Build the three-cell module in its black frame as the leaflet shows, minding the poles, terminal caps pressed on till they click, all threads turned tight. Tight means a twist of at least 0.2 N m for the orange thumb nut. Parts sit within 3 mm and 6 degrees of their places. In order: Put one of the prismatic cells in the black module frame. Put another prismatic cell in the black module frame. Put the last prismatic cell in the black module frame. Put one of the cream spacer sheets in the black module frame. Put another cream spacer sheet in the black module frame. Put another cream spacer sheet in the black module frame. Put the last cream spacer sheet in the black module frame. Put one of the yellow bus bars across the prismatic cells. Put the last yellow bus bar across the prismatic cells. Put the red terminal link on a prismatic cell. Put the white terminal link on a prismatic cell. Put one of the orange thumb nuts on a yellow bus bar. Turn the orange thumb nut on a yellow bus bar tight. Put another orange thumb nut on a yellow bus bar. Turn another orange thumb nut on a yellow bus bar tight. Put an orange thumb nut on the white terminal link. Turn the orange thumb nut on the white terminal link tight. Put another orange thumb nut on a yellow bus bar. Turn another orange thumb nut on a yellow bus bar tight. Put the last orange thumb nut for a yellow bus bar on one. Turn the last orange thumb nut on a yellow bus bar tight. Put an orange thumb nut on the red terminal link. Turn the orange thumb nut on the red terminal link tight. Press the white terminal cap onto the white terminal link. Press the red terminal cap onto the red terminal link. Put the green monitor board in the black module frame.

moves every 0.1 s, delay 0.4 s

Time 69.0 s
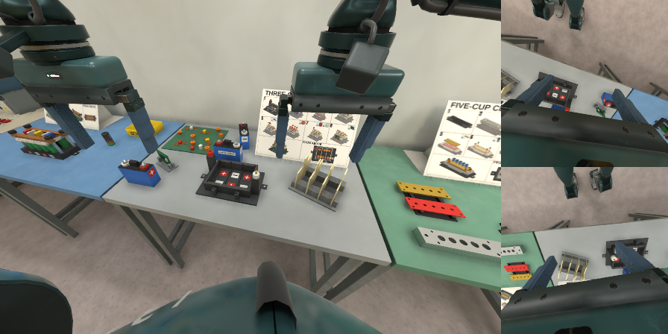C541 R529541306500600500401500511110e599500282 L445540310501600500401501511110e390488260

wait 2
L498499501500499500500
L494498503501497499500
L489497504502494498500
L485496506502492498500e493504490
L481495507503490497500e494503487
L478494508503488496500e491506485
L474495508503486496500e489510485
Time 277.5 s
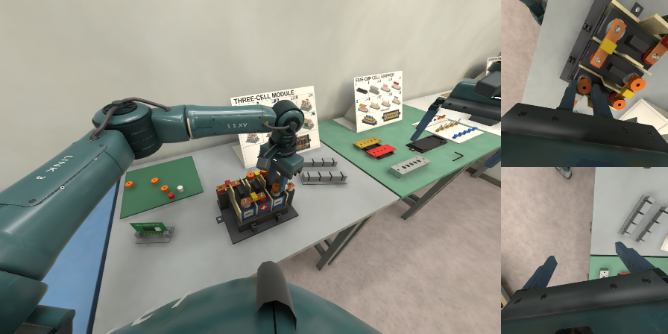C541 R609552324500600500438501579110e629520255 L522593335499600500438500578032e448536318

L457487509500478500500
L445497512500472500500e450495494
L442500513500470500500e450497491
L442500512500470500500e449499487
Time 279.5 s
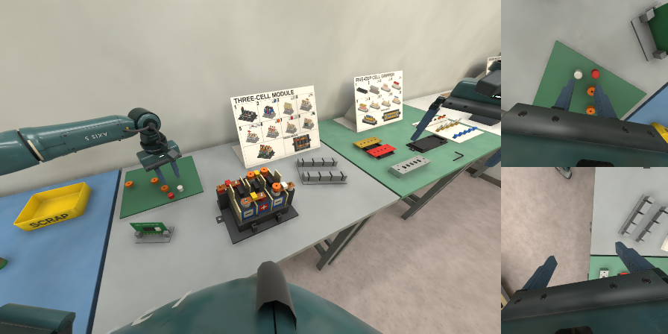C541 R609551324500600500438501579110e629519255 L430605355500600500427500432038e388540293

hold
hold
L500506500500488500500
L500512500500477500500
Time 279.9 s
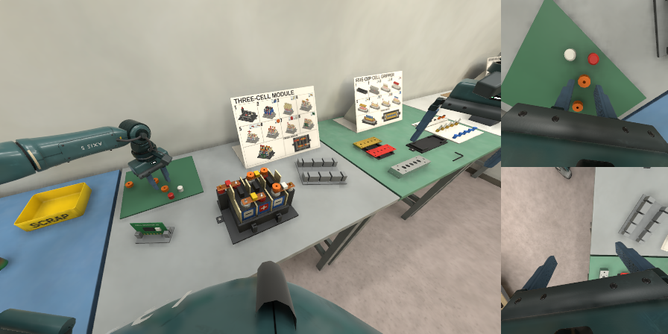C541 R609552324500600500438501579110e629520255 L421614357500600500439500421038e387543291

L500515500500480500500
L500512500500490500500
L500508500500496500500
L500502500500499500463
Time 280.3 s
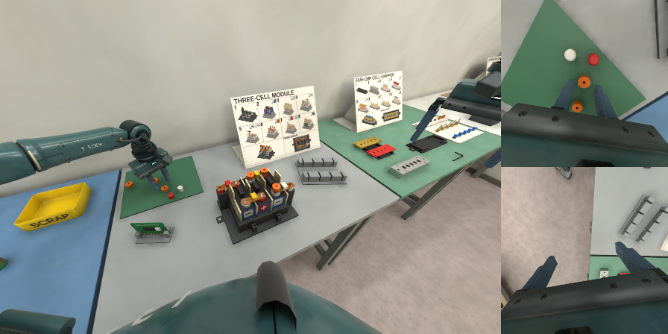C541 R609552324500600500438501579110e629520255 L421614357500600500444500417038e387543291

hold
hold
hold
hold
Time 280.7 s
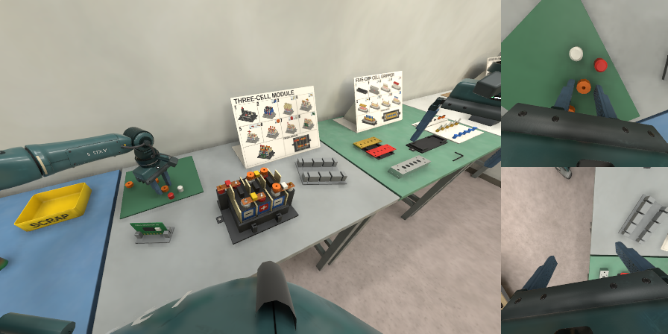C541 R609552324500600500438501579110e629520255 L421619357500600500461500408038e387545292

hold
L501498500
L504484500500497500500
L509469498500493500500
L526463493500481500500
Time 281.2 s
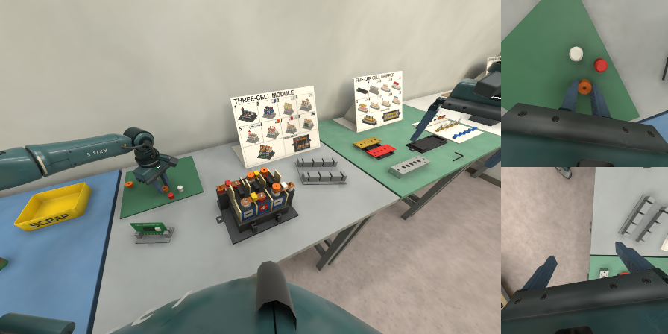C541 R609552324500600500438501579110e629520255 L421619357500600500461500408024e387545292

L542466487500469500500
Re500500499 L551470485499463500500e511487512
L554471485499460499500e515487516
Re500501500 L555472484499459499500e518487517
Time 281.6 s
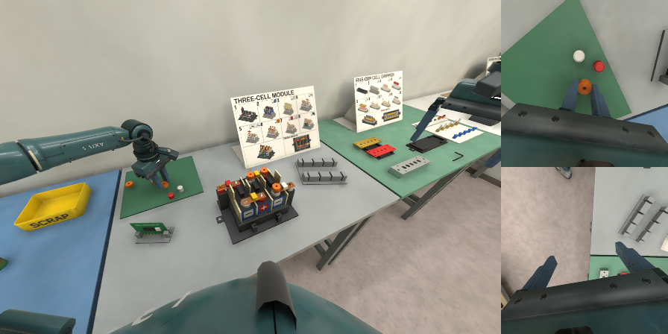C541 R609552324500600500438501579110e629520255 L424611356500600500469500405023e387543291

L555472484499459499500
L555473484499459500500
L556473485499458500500
L557480483499457500500
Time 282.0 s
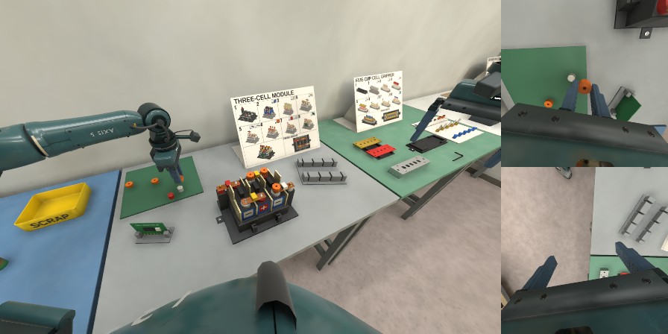C541 R609552324500600500438501579110e629520255 L445598350500600500522500402023e390538295

L558485483499456499500
L560492483500455499500e541489520
L560496483500455500500e544489518
L559499483499455500500e548491516
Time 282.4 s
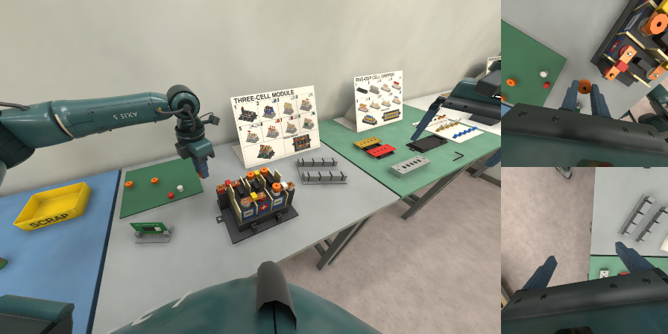C541 R609551324500600500438501579110e629519256 L468587343500600500573500432023e401532304

L557502483499457500500
L543509488499467499500
L528515492500479499500
L512512497500490499500
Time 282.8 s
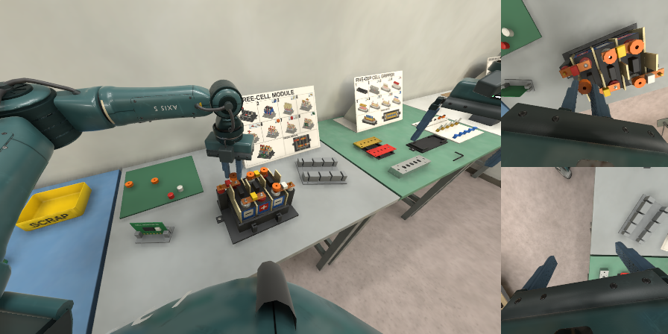C541 R609551324501600500438501579110e629519256 L493583335500600500599500490023e418527312

L504505499
L500501500500499500500
hold
hold
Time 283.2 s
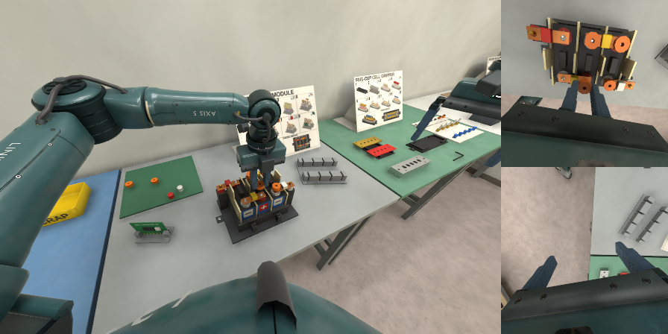C541 R609551324500600500438501579110e629519256 L509588330500600500595500531023e434527316

L500505500
L500509499500500501500
L500512499
L500510500
L500507500
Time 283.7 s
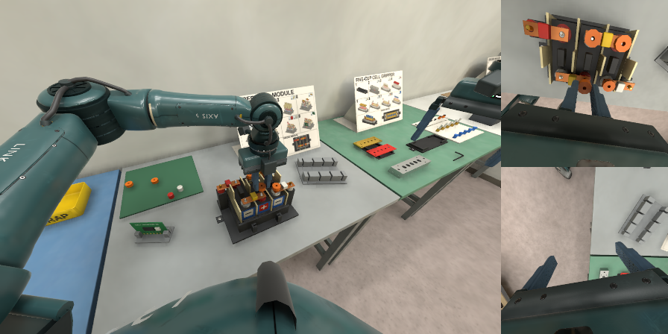C541 R609551324500600500438501579110e629519256 L510588330500600500595500533023e435528317

hold
hold
L499501500500524500500
L499501500500548500500
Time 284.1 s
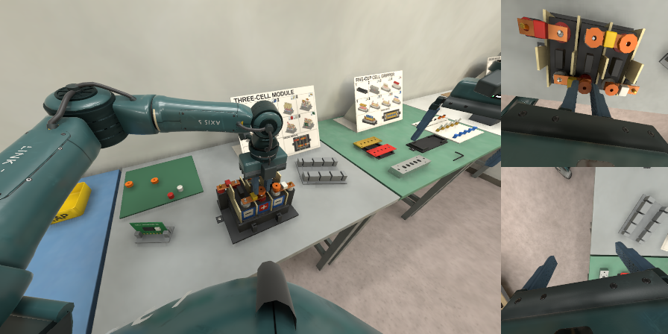C541 R609551324500600500438501579110e629519255 L510592330499600500595501533024e436529317

L499501500500559500500
L499501500500559500500
L499501500500560500500
L499501500500560500500
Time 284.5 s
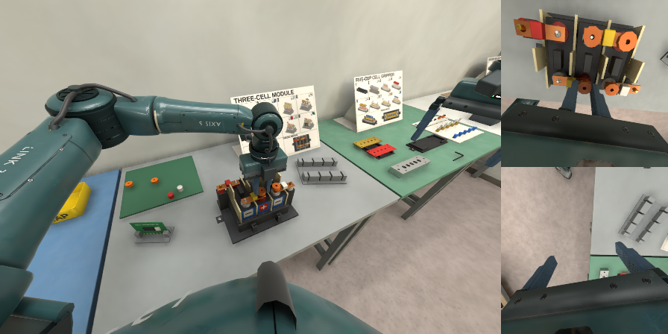C541 R609551324500600500438501579110e629519256 L510593330499600500598501521024e436530317

L499501500500560499500
L499501500500560499500
L499501500500560500500e500500500
L499501500500560500500
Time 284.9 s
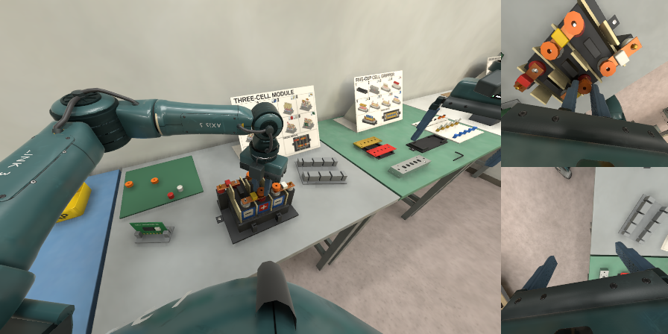C541 R609551324500600500438501579110e629519256 L510593330499600500580501440024e436532317

L499501500500560500500
L499501500500560500500
L499501500500560500500
L499501500500560500500
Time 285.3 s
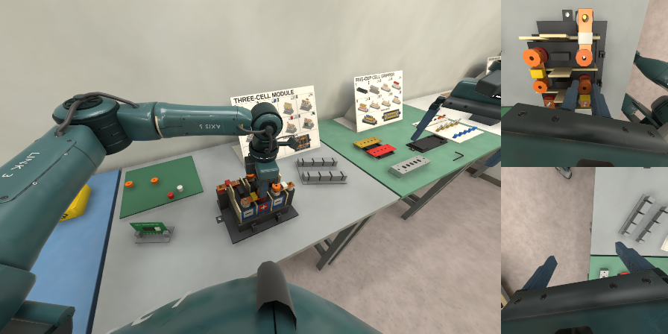C541 R609551324500600500438501579110e629519256 L510593330499600500506500400023e436533317

L499501500500559500500
L499501501500559500500
L499501501500559499500
L499501501500556499500
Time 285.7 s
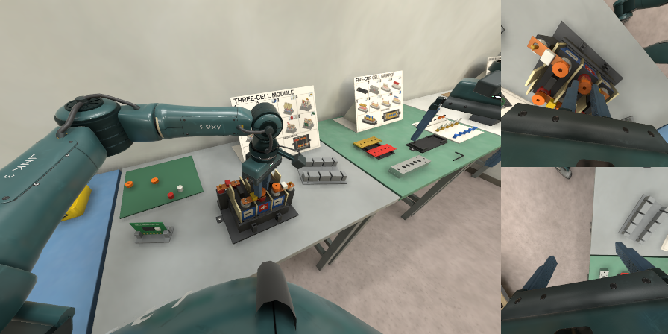C541 R609551324500600500438501579110e629519256 L510593330499600500428499431023e436534317

L499501501500536500500
L499501501500513500510
L499501501500502500508
L499500500
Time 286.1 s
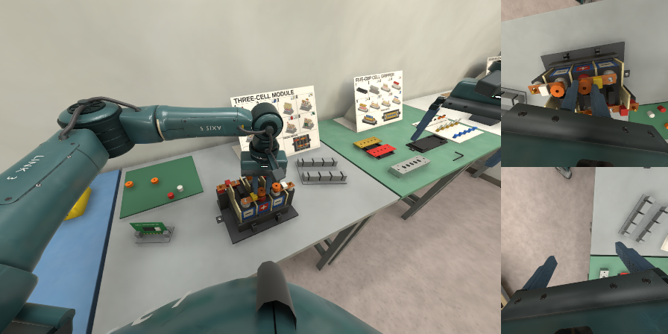C541 R609551324500600500438501579110e629519256 L510593330499600500400499509023e436536318

hold
hold
hold
L500500500500476500500
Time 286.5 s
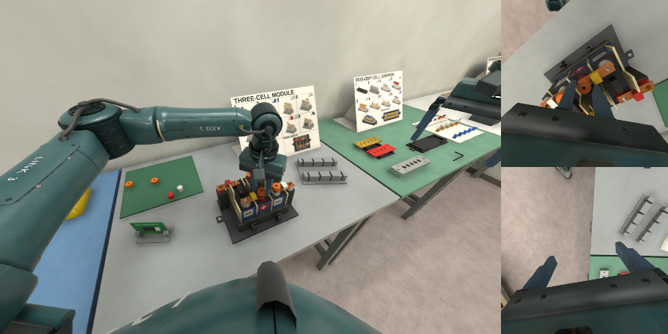C541 R609551324500600500438501579110e629519256 L510593330499600500408500540031e436536317

L500500500500452500500e501496500
L500500500500442500500
L500500500500442500500
L501500500500440500500
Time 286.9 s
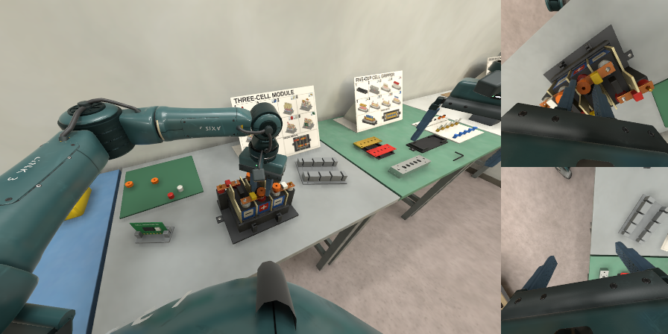C541 R609551324500600500438501579110e629519255 L510593330499600500408499540031e435536317

L501500500500441500500
L501500500500441500500
L500500500499441500500e502495500
L500500500499441500500
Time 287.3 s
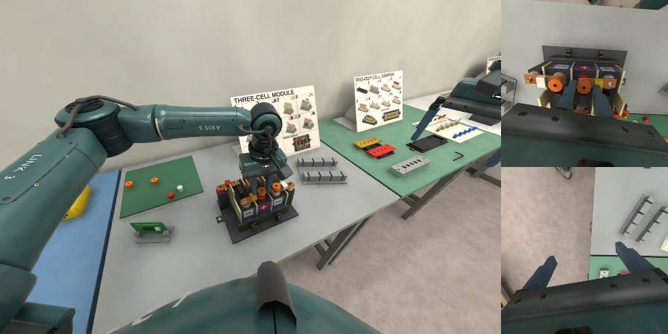C541 R609551324500600500438501579110e629519256 L509593330499600500406499466031e435535317

L500500500500441500500
L501499499500440501500
L500499500500440501500
L500500500500441500500
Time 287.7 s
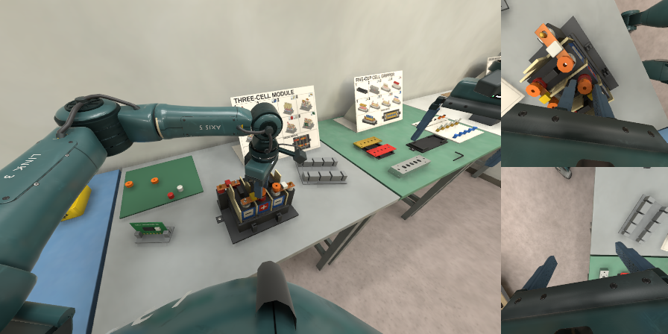C541 R609551324500600500438501579110e629519256 L510593330499600500464500407031e436534317

L500500500500441500500
L500500500500441500500
L500500500500441500500e502495500
L500500500499441500500
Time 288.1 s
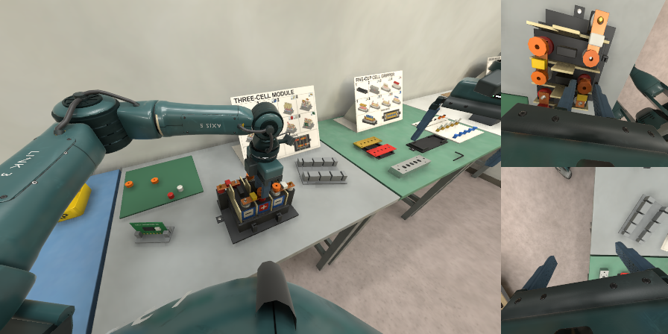C541 R609551324500600500438501579110e629519256 L510593330499600500548501412031e436532317

L500500500499441500500
L500501500500440501500
L500500500500444501500
L501499500500465500500e500494499
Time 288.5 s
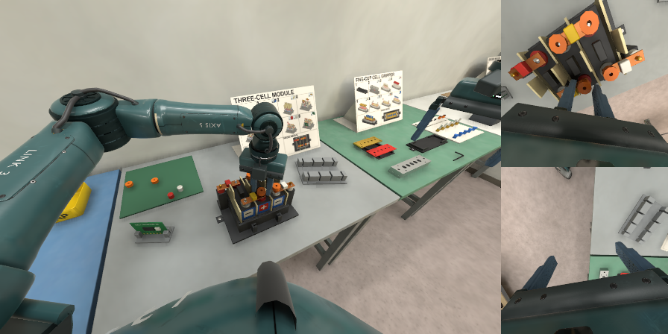C541 R609551324500600500438501579110e629519255 L510593330499600500598501478031e436531317

L500500500500487500486
L500500499500498500500
hold
L500500500
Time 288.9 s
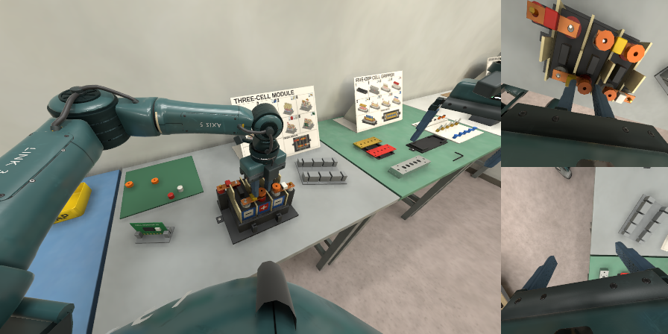C541 R609552324500600500438501579110e629520255 L510593330499600500581501559031e436530317

L500500500500504500500
L500500500500525500500
L500500500500548500490
L500500500500559500500
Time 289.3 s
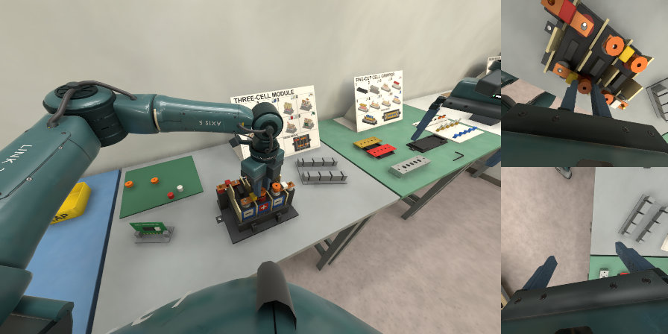C541 R609551324500600500438501579110e629519255 L510593330499600500573501568025e436529317

L500500500500561499500
L500500500500562499500
L500500500500562499500
L500500500500561499500
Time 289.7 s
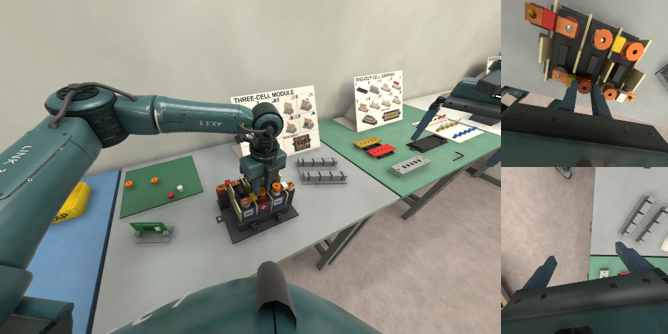C541 R609551324500600500438501579110e629519255 L510593330499600500592501539025e436529317

L500500500500562499500
L500500500500562499500
L500500500500562499500e499500500
L500500500500562499500
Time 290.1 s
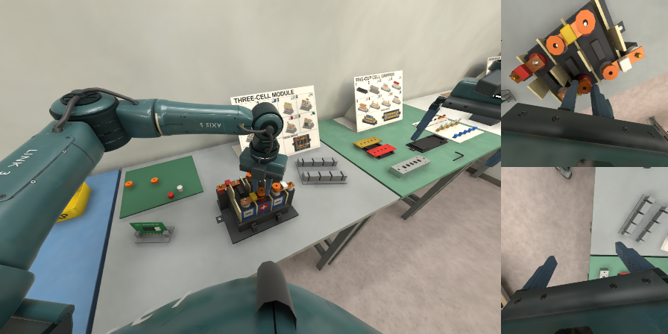C541 R609551324500600500438501579110e629519256 L510593330499600500588501453025e436532317

L500500500500562499500
L500500500500561500500
L500500500500561500500
L500500500500561500500
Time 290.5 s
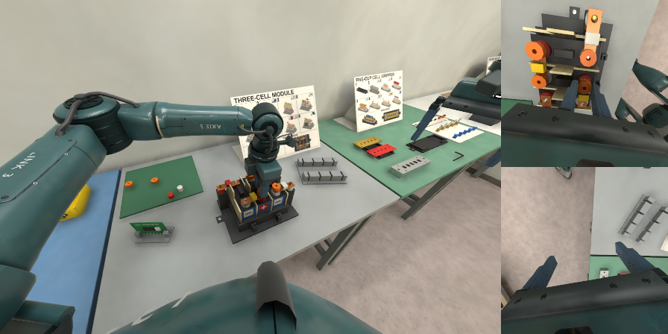C541 R609551324500600500438501579110e629519255 L510593330499600500519500402025e436533317

L500500500500562500500
L500500500500561500500
L500500500500562499500
L500500500500562499500
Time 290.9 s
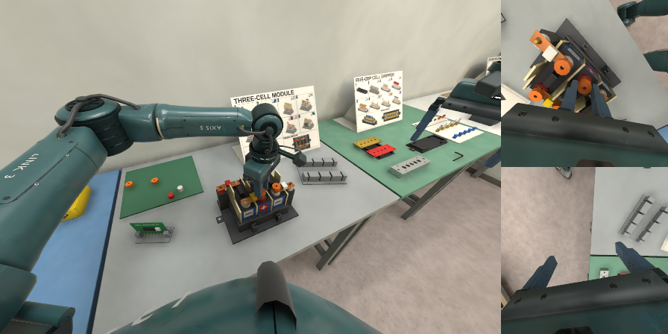C541 R609552324500600500438501579110e629520255 L510593330499600500435499424025e436534317

L500500500500557499500
L500500500501538500500
L500500500500515500510
L500500500500502500506
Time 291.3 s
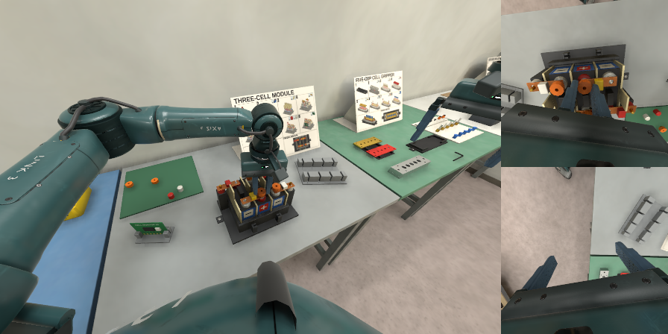C541 R609552324500600500438501579110e629520255 L510593330499600500400499503025e436536317

hold
hold
hold
hold
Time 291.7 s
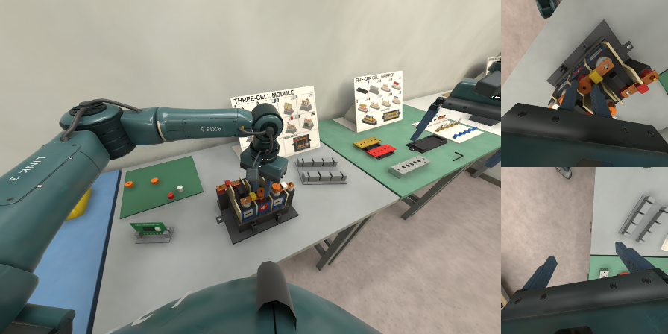C541 R609552324500600500438501579110e629520255 L510593330499600500417499555030e436536317

L500500500500476500500
L500500500500451500500e500497500
L500500500500440500500
L500500500500440500500
L500500500500439500500
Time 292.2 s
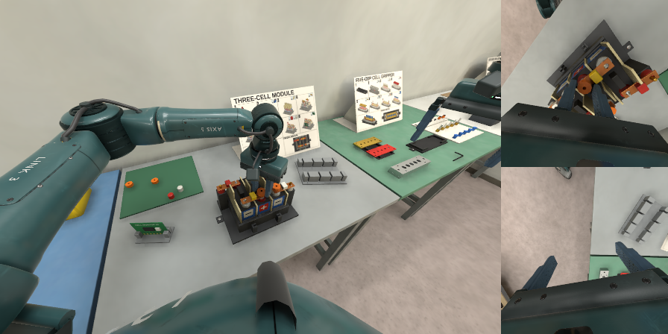C541 R609552324500600500438501579110e629520255 L510593330499600500416499555031e436536317

L500500500500439500500e498495499
L500500500500439500500
L500500500499440500500
L500500500499439500500
